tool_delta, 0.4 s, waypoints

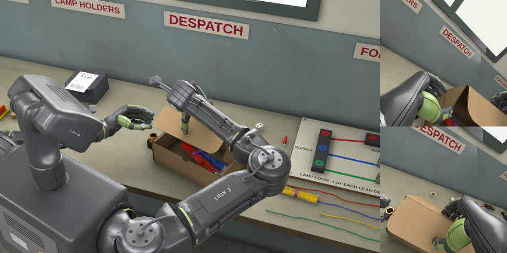R 4 918 1098, -12 99 11, 59 -2 81, 58, tips 16 15 124, 21 86 126, 4 88 125, -13 87 121, -27 86 109. L -131 966 1173, 98 21 -3, -5 7 -100, 31, tips 15 -24 124, 21 -70 125, 4 -69 125, -13 -70 121, -28 -72 109. Base. Camera 1114, 0 64 76, 100 0 0

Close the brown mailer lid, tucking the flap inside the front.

R497495520467500494480t500505500i500495500m500496500r500499500l500496500 L483442432486502506502t500501500i500499500m500500500r500499500l500500500 B500500500
